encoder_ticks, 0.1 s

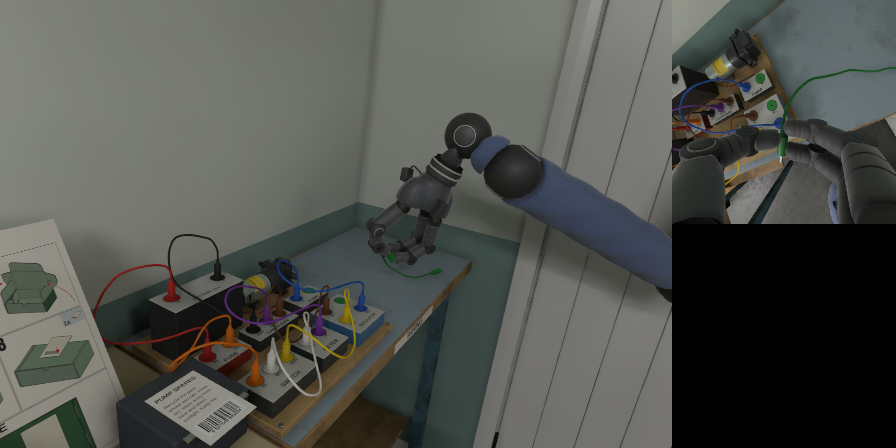R joints 8 9 -10 114 28 -97 128, 747 -256 971, 41 -3 -91, -75 -58 -32, 4, tips 0 -16 158, 15 9 160, -15 13 159. Torso joints 932. Base. Camera 742 553 1304, 13 -94 -33, -98 -16 8
2135,2146,1931,3341,2372,947,3507,4,0,-16,158,15,9,160,-15,13,159,932,0,0,2048

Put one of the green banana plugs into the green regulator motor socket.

2132,2099,1963,3323,2306,1058,3374,0,0,-9,154,15,3,157,-15,7,157,932,0,0,2048
